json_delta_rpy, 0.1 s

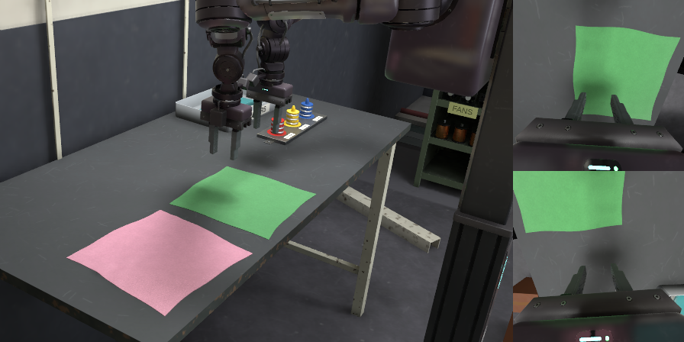R 486 -102 112, 0 0 -100, 100 4 0, 46. L 479 112 112, 0 0 -100, -100 -4 0, 46. Base. Camera -211 1196 671, 44 -79 -43, -86 -51 8

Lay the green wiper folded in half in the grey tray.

{"right": {"position": {"x": 0.3, "y": 0.5, "z": -0.1}}, "left": {"position": {"x": 0.3, "y": 0.6, "z": -0.2}}, "base": {"forward": -11.3, "left": 18.5, "turn_left": 0.1}}
